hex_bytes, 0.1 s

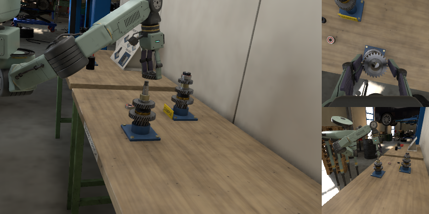R 5 248 1179, 18 98 11, 55 -1 -84, 67. Base. Camera 496, 4 30 95, 99 -14 0

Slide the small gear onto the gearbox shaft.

7E57EF7FE8008008008C8800800800
